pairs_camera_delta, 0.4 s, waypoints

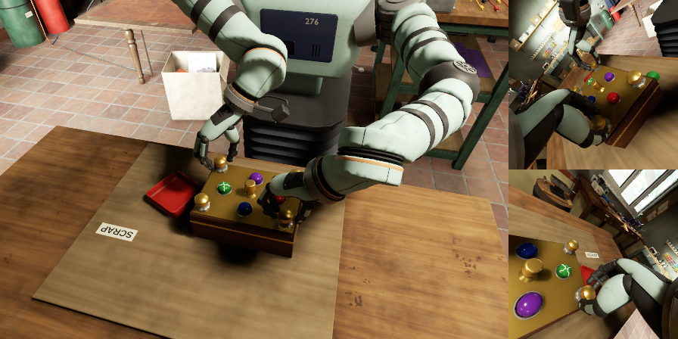R -67 -19 650, 2 71 70, -93 26 -25, 27, tips 13 20 104, 20 59 105, 5 60 106. L 54 74 553, 1 71 71, 91 28 -29, 27, tips 13 -19 104, 20 -60 106, 5 -59 105. Base. Camera 558, -2 -71 -70

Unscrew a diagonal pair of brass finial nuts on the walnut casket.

R: position x=+1 y=-2 z=+1 rotation rx=+0.2 ry=+0.5 rz=+0.9 grip=+1 thumb thumb_x=+0 thumb_y=+0 thumb_z=+0 index index_x=+0 index_y=+0 index_z=+0 middle middle_x=+0 middle_y=+0 middle_z=+0 | L: position x=-1 y=-1 z=+1 rotation rx=-0.5 ry=+1.0 rz=+0.4 grip=+1 thumb thumb_x=+0 thumb_y=+1 thumb_z=+0 index index_x=+0 index_y=+0 index_z=+0 middle middle_x=+0 middle_y=+0 middle_z=+0 | base forward=+0 left=+0 turn_left=+0.0
